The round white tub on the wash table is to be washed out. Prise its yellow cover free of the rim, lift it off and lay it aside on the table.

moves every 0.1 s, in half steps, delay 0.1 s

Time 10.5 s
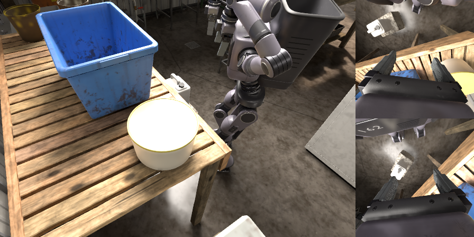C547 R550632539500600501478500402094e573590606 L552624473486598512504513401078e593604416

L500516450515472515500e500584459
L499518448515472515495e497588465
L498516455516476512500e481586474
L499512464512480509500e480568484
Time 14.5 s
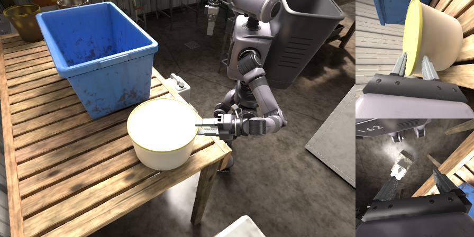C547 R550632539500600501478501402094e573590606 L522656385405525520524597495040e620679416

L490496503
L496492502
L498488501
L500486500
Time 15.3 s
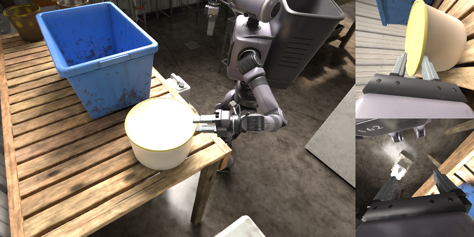C547 R550632539500600501478501402094e573590606 L520652385405525520525597495041e619677414

L498486501
L500486500
L500488500
hold
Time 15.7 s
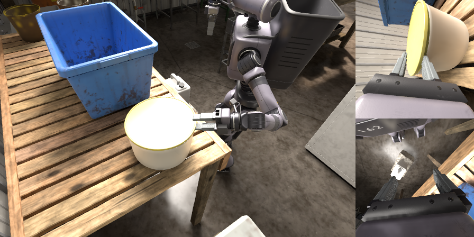C547 R550632539500600501478501402094e573590606 L520649385405525520525597495041e618675413

hold
L500500500500500500460
hold
hold
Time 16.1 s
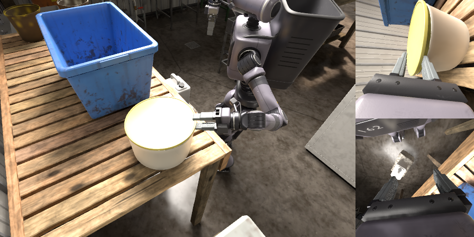C547 R550632539500600501478501402094e573590606 L520649385405525520525597495040e618675413

hold
hold
L500500500
L500498500500500500500
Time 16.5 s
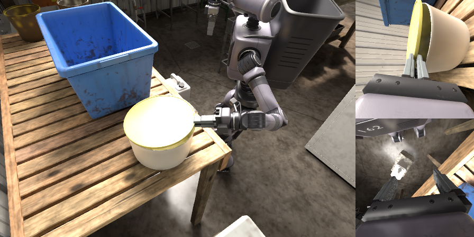C547 R550632539500600501478501402094e573590606 L520649385405525520524597495009e618675413

L496492500501500502500
L489484501500500504500
L490470503501500506500
L492458502502500508500e483498493
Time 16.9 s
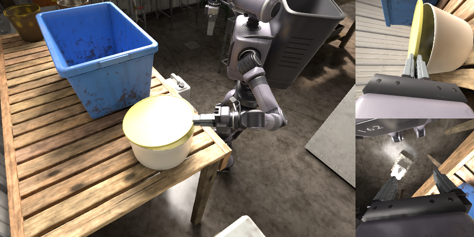C547 R550632539500600501478501402094e573590606 L519646385405523520523597495009e617675413

L494446501
L494438501500500504500
L496438502
L498442501
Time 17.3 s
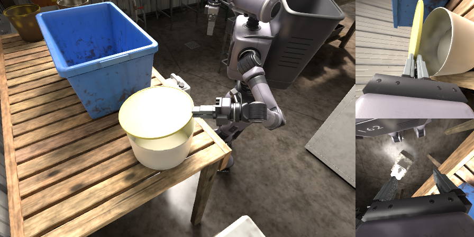C547 R550632539500600501478501402094e573590606 L518634385404520520520598496009e613671410

L500466500
hold
L500498500501500502500
hold
hold
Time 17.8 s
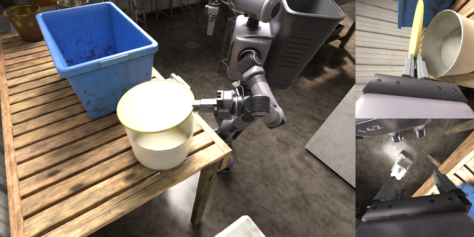C547 R550632539500600501478501402094e573590606 L518628385404520520519598496009e611667408

L477502496
L450502491501500502500
L421504488
L406504485500498504500e445480487
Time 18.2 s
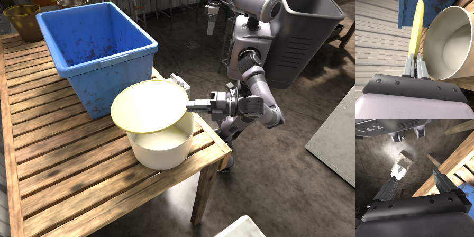C547 R550632539500600501478501402094e573590606 L508629384404519521519598496009e606664406

L399504487500496504500
L399504487501494502500
L398506487501494502500
L398508487501492502500
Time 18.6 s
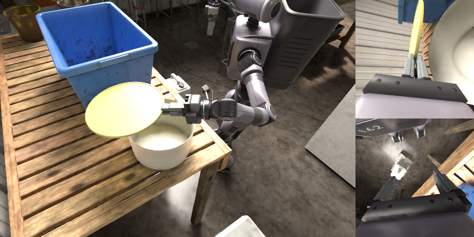C547 R550632539500600501478501402094e573590606 L488630381403518518518598497009e596659404

L398508487501490502500
L398508489500488500500
L398508492502486499500
L399510494502482499500
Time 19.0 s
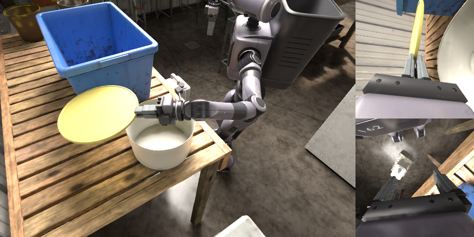C547 R550632539500600501478501402094e573590606 L466632379402518511518598499009e581649404

L398514496501476497500
L400516500503472496500
L412518505503470494500e426460536
L425520509504466491500
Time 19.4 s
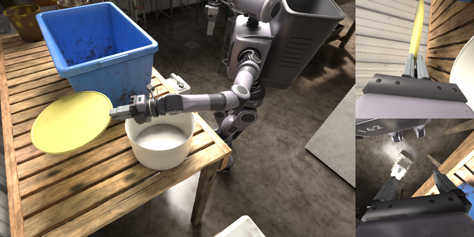C547 R550632539500600501478501402094e573590606 L444635379402521494521598504009e565640409

L447512511503466494500
L460514515503468494500
L470516516504468491500e464478531
L476518518504466491500e461484533
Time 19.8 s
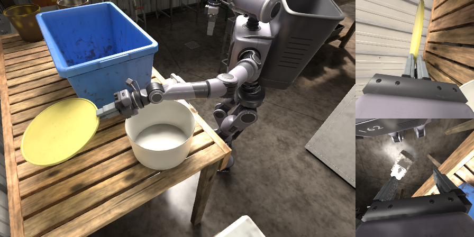C547 R550632539500600501478501402094e573590606 L433639381409528470525596512009e553632417

L480524518503464494500e459492534
L482528517503464494500e454500541
L486534517505464493500e450508546
L490542519505464493500
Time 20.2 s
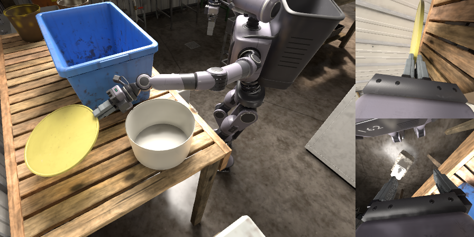C547 R550632539500600501478501402094e573590606 L428644385422535448527594522009e544630425

L496552518503464494500
L500560516503466494500
L506566515503468494500
L512570514503472494500
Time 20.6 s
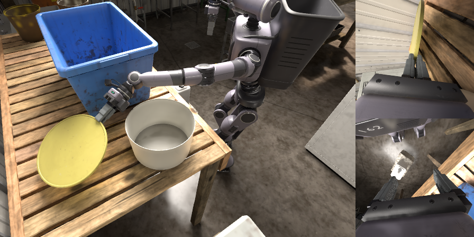C547 R550632539500600501478501402094e573590606 L428656388440541431525591532009e533633437

L516566512503476496500
L515558508503482496515
L509536504501490497500
hold
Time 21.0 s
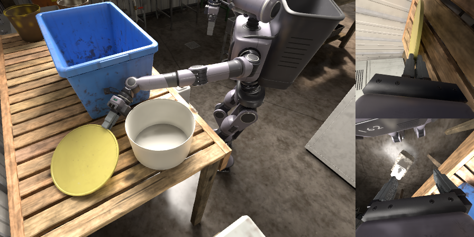C547 R550632539500600501478501402094e573590606 L431669390454544423522590537009e527640445

hold
L502500499
hold
L500500500
